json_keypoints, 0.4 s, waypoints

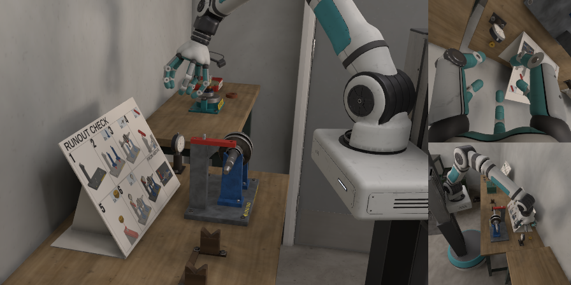R 471 -505 274, 36 13 -92, 51 80 31, 76, tips 0 -52 147, 42 -14 147, 25 35 147, -25 34 147, -41 -13 147. Base. Camera 515 1033 657, -9 -94 -34, -100 9 3
{"arm": {"points": [428.2, -520.8, 385.2, 446.9, -543.2, 259.3, 495.5, -466.4, 289.2], "thumb": [0.0, -52.2, 146.7], "index": [41.7, -13.6, 146.6], "middle": [25.3, 34.9, 146.8], "ring": [-24.8, 34.2, 146.6], "little": [-40.6, -13.3, 146.7]}, "base": [0.0, 0.0, 0.000]}

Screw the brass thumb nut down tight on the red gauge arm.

{"arm": {"points": [505.3, -530.7, 331.2, 517.8, -554.6, 208.5, 542.4, -485.2, 220.1], "thumb": [0.0, -42.0, 145.7], "index": [33.5, -10.9, 145.1], "middle": [20.3, 28.0, 145.3], "ring": [-20.3, 27.8, 145.1], "little": [-32.7, -10.8, 145.2]}, "base": [-0.4, -0.5, 0.000]}
